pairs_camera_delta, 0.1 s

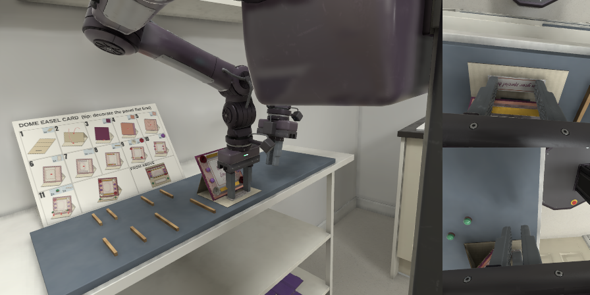R 151 40 785, -12 99 7, 66 13 -74, 12. L 49 115 715, 2 95 31, -75 22 -63, 48. Base. Camera 1221, -8 -97 -24

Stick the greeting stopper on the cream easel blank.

R: position x=-7 y=+0 z=+6 rotation rx=+1.5 ry=-11.1 rz=-2.7 grip=+9 | L: position x=-2 y=-14 z=-5 | base forward=+0 left=+0 turn_left=+0.0
